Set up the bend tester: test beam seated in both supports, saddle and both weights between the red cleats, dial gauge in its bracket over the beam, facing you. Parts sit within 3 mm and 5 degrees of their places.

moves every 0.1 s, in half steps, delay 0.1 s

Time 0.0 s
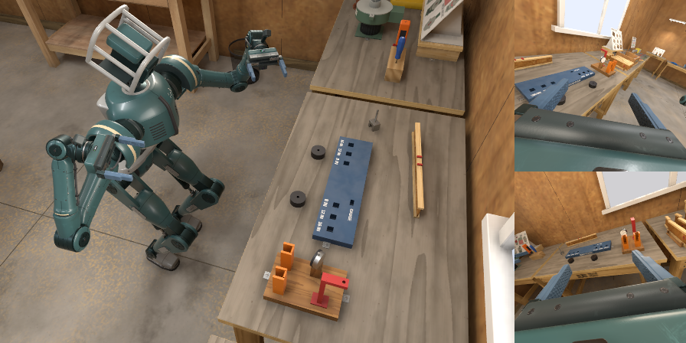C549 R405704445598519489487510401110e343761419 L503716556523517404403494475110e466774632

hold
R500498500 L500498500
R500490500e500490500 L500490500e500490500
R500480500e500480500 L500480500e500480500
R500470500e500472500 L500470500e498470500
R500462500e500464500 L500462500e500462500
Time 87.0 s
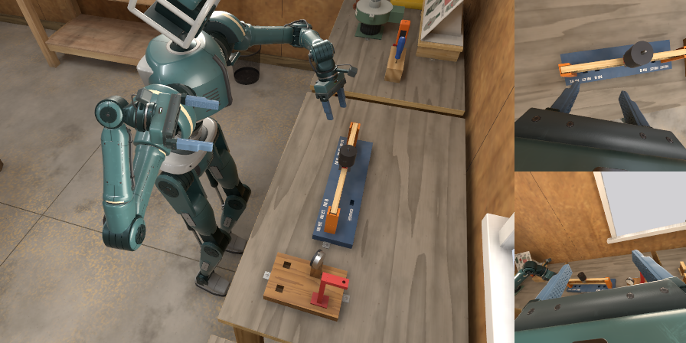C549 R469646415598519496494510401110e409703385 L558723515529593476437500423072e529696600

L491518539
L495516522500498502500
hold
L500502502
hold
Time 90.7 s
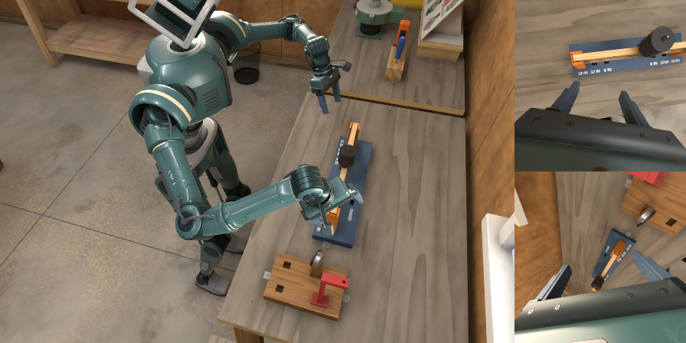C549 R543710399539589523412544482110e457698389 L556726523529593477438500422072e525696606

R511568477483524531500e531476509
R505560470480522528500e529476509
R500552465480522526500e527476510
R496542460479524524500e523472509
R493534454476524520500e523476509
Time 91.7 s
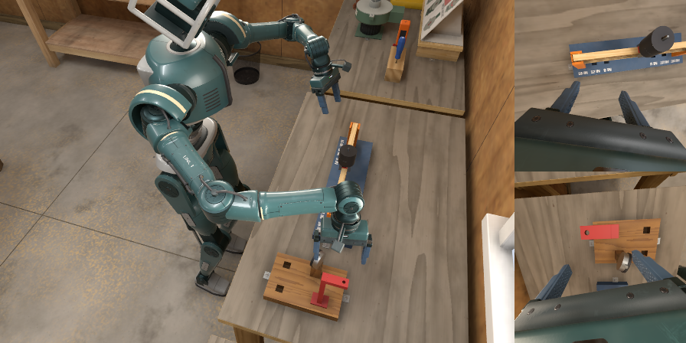C549 R543733378498598478402502518110e469685394 L556726523529593477438500422072e525696606

R488498460481514507500e507484504
R489494466483512506500e505486505
R491494471487510505500
R495494479490506502500
R496496484492504502500
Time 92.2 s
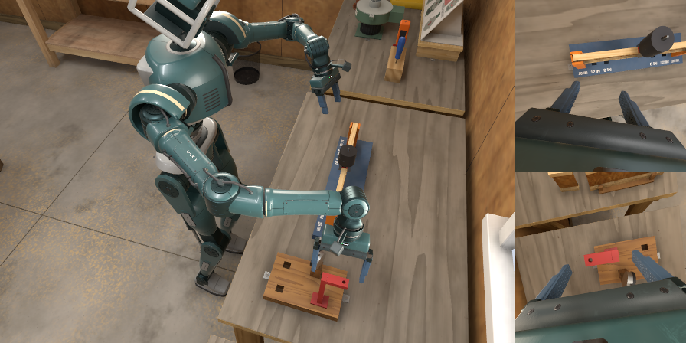C549 R540732368489593464404500529110e471682395 L556726523529593477438500422072e525696606

R496498491494504501500
hold
R500500498
hold
hold
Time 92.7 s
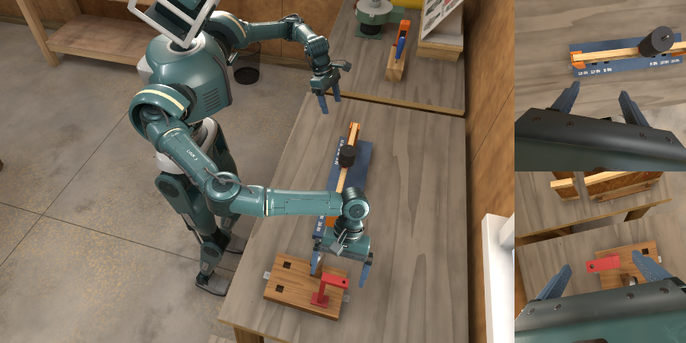C549 R539732366487591462405500532110e472682395 L556726523529593477438500422072e525696606

R498518500502502500478
R498536500
R498544499
R498542500
R498534500
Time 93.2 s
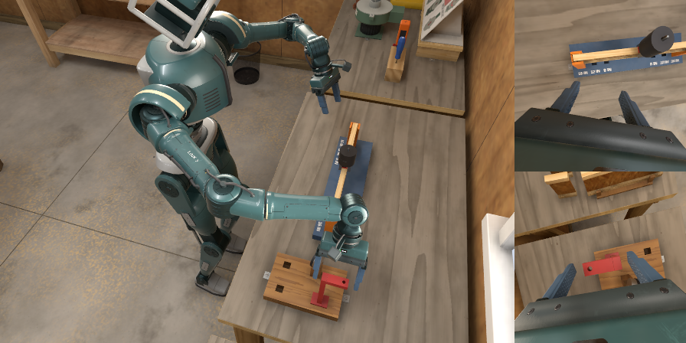C549 R539739366487592463405500532088e471686395 L556726523529593477438500422072e525696606

R500524500
R500514500
hold
hold
R500498500500500500460
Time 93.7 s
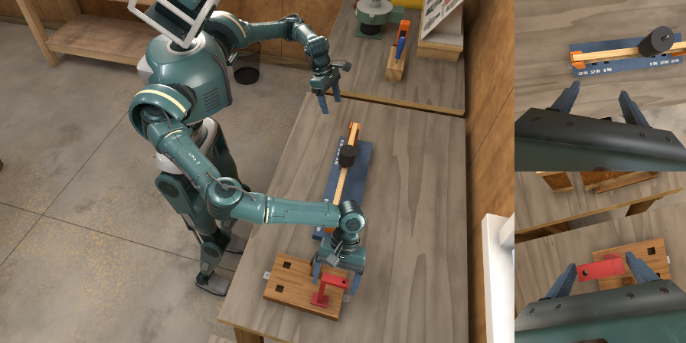C549 R539744366487592462405500533088e472687396 L556726523529593477438500422072e525696606

R500500500500500500460
R500500500500500500460
R500500500500500500460
R500500500500500500490
R500500500500500500490
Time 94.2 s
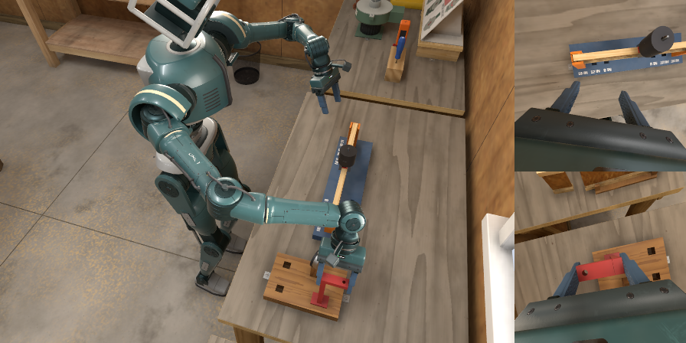C549 R539744366487592462405500533069e472687396 L556726523529593477438500422072e525696606

R500500500500500500490
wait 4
R502488500
R502476500
R500460500 L500500500
R503450503500498500500
R516450513500488500500
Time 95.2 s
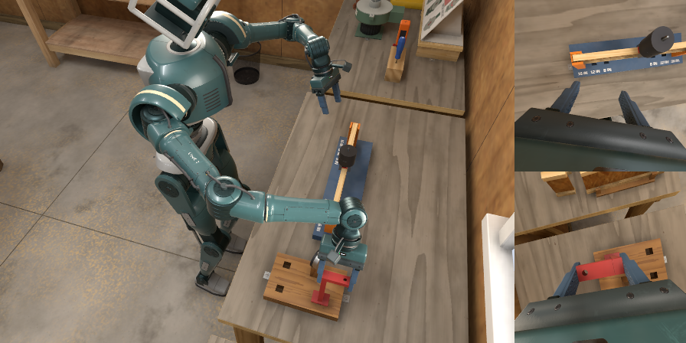C549 R539737366488592462405500532069e471684395 L556726523529593477438500422072e525696606

R531458523500474500500
R543472533500464500500
R553482538500460500500
R558488543500454500500
R558490543500448500500
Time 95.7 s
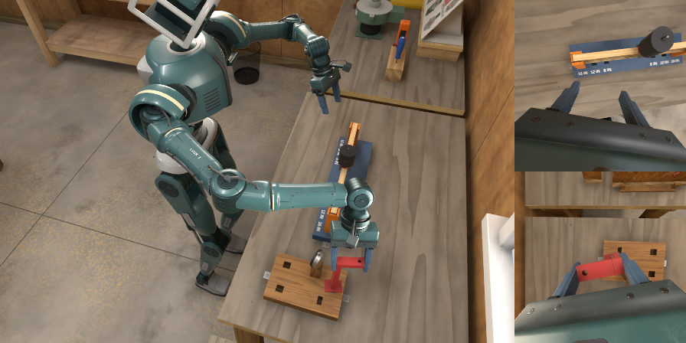C549 R551731375501592461400501498069e476681398 L556726523529593477438500422072e525696606

R559492545500446500500
R559494545500444500500
R557496546500442500500
R553498547498442500500
R547496548498444500500
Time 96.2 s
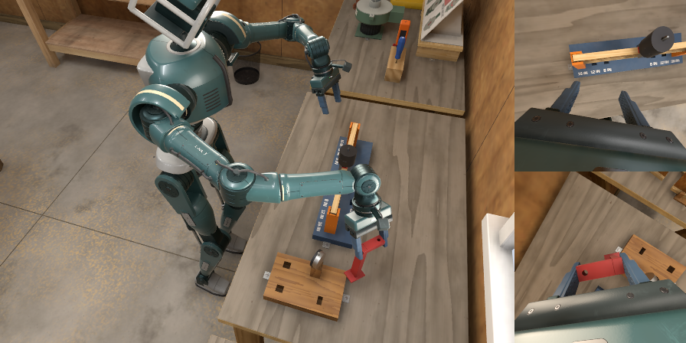C549 R568731387522592466416500446069e480682403 L556726523529593477438500422072e525696606

R544496551500444500500
R540496552500442500500
R534496555500442500500
R529496559500444500500
R523496560498444500500
